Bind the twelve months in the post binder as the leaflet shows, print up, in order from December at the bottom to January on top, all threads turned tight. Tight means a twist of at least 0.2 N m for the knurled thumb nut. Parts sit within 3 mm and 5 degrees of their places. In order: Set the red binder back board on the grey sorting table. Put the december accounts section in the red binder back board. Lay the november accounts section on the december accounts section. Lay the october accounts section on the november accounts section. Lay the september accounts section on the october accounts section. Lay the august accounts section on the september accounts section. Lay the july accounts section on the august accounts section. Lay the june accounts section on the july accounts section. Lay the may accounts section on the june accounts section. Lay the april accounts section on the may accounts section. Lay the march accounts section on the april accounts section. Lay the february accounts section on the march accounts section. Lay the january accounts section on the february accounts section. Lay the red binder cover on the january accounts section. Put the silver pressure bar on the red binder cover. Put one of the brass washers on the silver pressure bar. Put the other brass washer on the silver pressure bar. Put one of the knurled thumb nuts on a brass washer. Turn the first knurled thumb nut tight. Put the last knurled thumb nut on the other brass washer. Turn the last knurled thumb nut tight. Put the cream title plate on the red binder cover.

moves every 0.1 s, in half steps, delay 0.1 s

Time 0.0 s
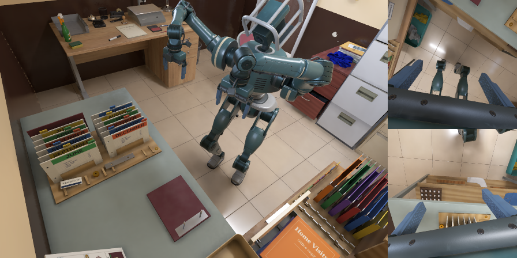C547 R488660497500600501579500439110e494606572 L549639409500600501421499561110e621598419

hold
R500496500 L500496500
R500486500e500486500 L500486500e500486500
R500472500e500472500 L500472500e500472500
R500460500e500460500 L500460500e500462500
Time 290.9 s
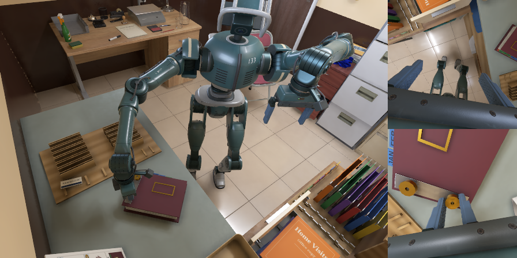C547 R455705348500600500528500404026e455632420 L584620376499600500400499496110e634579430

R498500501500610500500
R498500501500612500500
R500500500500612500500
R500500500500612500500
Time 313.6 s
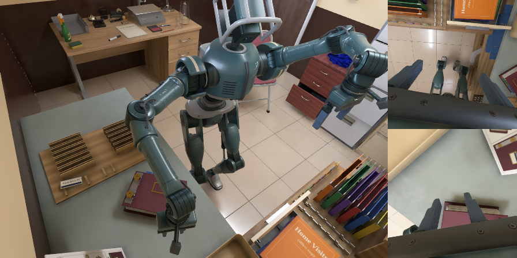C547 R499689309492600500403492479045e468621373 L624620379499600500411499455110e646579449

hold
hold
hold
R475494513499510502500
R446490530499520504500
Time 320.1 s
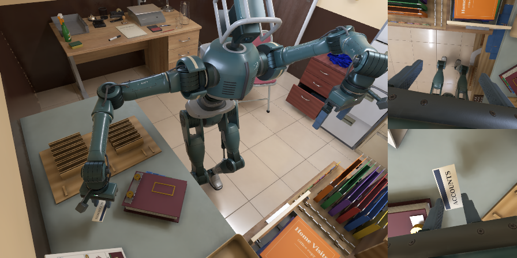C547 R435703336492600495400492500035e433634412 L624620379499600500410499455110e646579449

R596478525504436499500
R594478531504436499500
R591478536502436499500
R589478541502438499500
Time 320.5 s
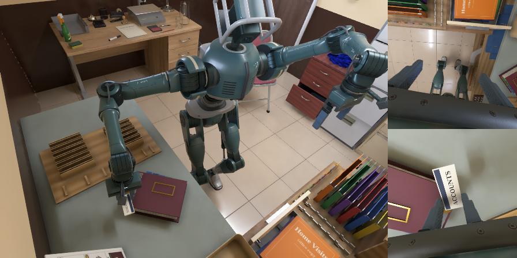C547 R456698341494600494412492453035e432634413 L624620379499600500410499455110e646579449

R582482547504438499500e497508511
R576484549504436501500e496508509
R568490547502438499500e500508506
R556496544502442499500
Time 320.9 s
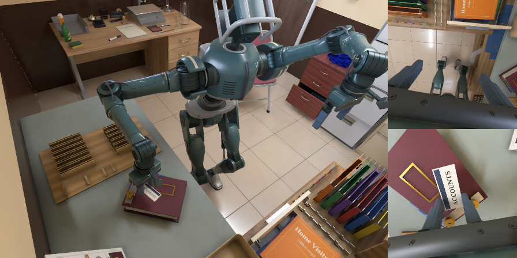C547 R473694351497600493443493418035e431635416 L624620379499600500410499455110e646579449

R543504534502450499500
R527510523502460501500
R516512512500470500500
R508512506500476500500
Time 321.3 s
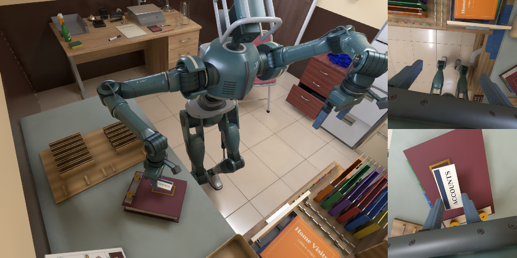C547 R481695358499600493474493404035e431635416 L624620379499600500410499455110e646579449

hold
R500502500500496500500
hold
R500500500
R500504500
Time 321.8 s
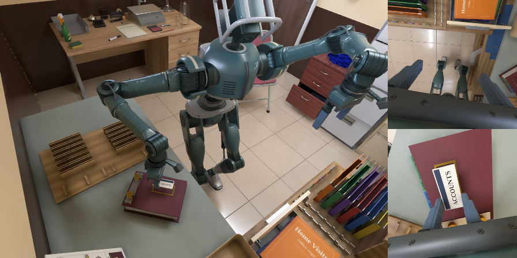C547 R482697359499600493482493402035e431635417 L624620379499600500410499455110e646579449

R500518500502500499500
R499532498504500499500
R499534498504500499500
R499528498504500499500
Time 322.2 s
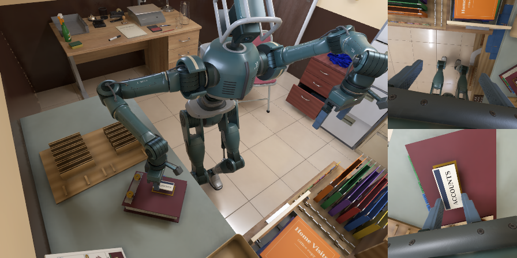C547 R481701358500600495482495402035e431634416 L624620379499600500410499455110e646579449

R500520500
R500516500502502499500
R500512500
R499508498
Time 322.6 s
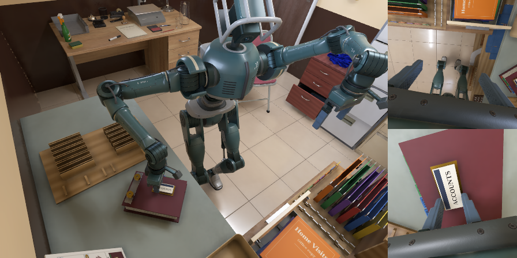C547 R481705358500600497481497402035e432633414 L624620379499600500410499455110e646579449

R500506500
R500506500
hold
hold
R500502500500500500510
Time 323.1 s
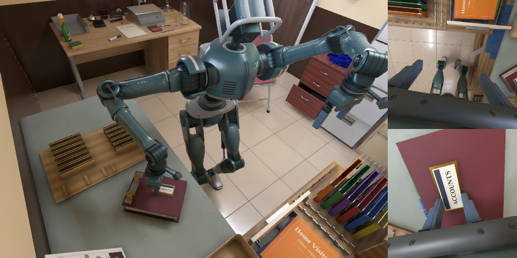C547 R482706358500600497481497402035e432633413 L624620379499600500410499455110e646579449

R500502500500500500509
hold
hold
R499500502
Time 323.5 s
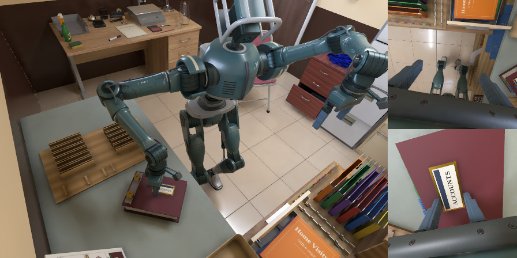C547 R482706358500600497482497402044e432633413 L624620379499600500410499455110e646579449

R499486502
R501466502
R502444501e496510514
R504430505
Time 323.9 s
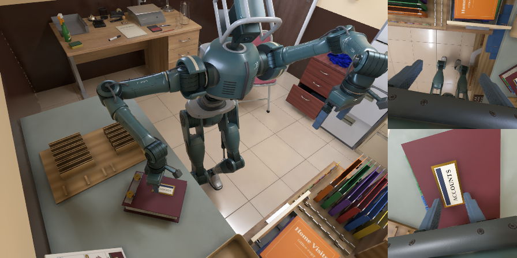C547 R482702358500600497482497402044e432633414 L624620379499600500410499455110e646579449

R507416510
R511408518
R511416518
R509434516
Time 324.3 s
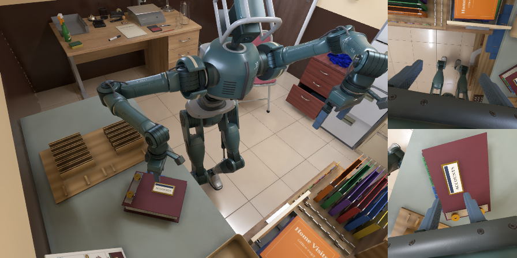C547 R483684361500600497482497402044e431635416 L624620379499600500410499455110e646579449

R505462509
hold
hold
hold
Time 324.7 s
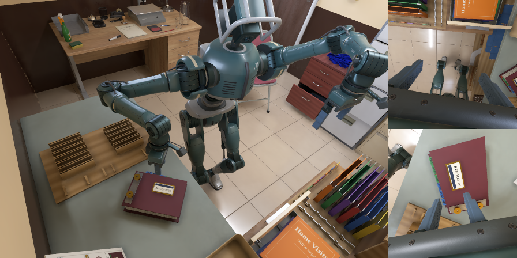C547 R484677363500600497482497402044e431635416 L624620379499600500410499455110e646579449

R500500500
hold
hold
hold
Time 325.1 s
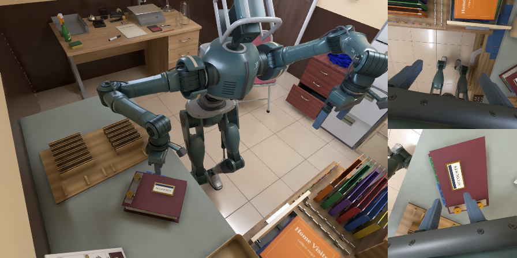C547 R484677363500600497482497402044e431634416 L624620379499600500410499455110e646579449

hold
hold
hold
hold
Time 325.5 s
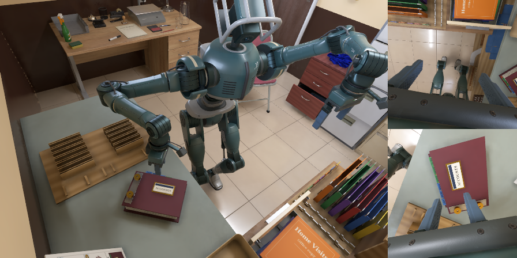C547 R484677363500600497482497402044e431634416 L624620379499600500410499455110e646579449

done
